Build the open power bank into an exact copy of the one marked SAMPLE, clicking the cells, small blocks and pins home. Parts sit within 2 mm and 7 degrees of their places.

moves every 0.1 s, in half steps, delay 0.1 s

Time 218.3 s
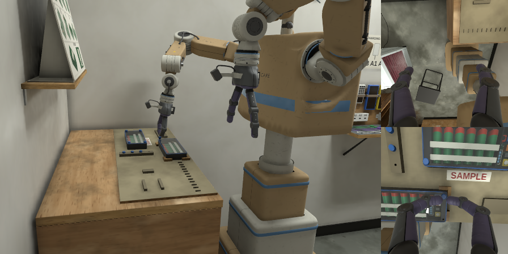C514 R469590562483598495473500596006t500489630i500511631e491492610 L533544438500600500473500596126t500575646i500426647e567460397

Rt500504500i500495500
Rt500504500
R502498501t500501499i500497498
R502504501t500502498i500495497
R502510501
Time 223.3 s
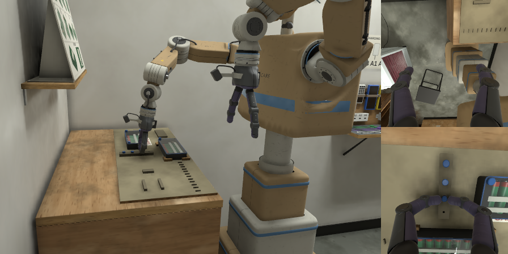C514 R454597529483598495473500596009t500487630i500513631e486500574 L533544438500600500473500596126t500575646i500426647e567461397

Rt500501500i500498500
Rt500501498i500496497
Ri500495496
Rt500503498i500494497
R503492503i500494498
R503482503t500504498
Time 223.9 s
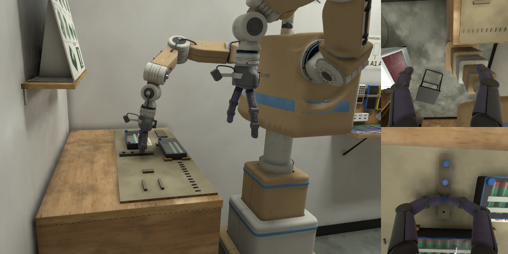C514 R454597529483598495473500596006t500488629i500511630e486500574 L533544438500600500473500596126t500575646i500426647e567461397

R510466501t500505498i500493497
R526446497t500506497i500492496
R554444494i500491495
R590454488t500506496i500489494
R615470485
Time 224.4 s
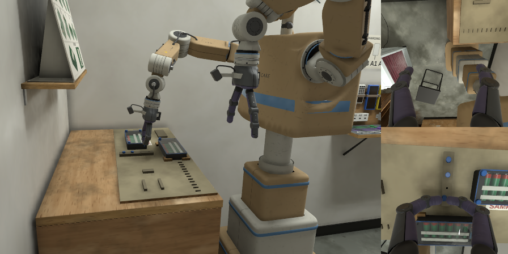C514 R460588528483598495473500596006t500488630i500511631e487493577 L533544438500600500473500596126t500575646i500426647e567460397

R622486485t500508496i500488493
R617494486
R605500486e507496458
R581504489e508496459
R554508494e505506470
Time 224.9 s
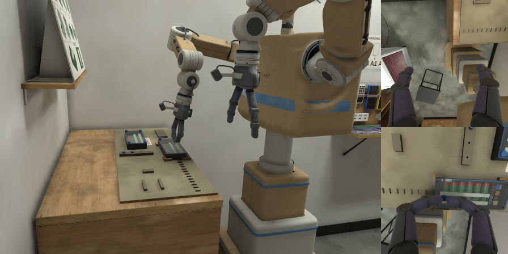C514 R489584524482598495473500596006t500488631i500511631e488490571 L533544438500600500473500596126t500575646i500426647e567460397

R532510497
R515512500
R505512504
R501508502
R501504502
